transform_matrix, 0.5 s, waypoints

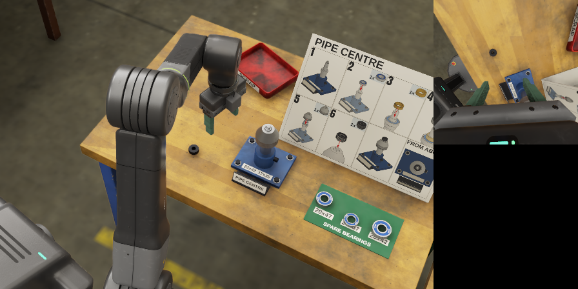R 543 48 155, 1 0 -100, 95 -32 0, 75. Base. Camera -270 -323 1266, 54 25 -81, 44 -90 1
matrix: 0.318 0.948 0.005 0.543 0.948 -0.318 0.002 0.048 0.004 0.004 -1.000 0.155; gripper: 0.075
base: 0.000 0.000 0.000

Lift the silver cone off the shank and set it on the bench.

matrix: 0.622 0.783 0.002 0.571 0.783 -0.622 0.001 -0.056 0.002 0.001 -1.000 0.174
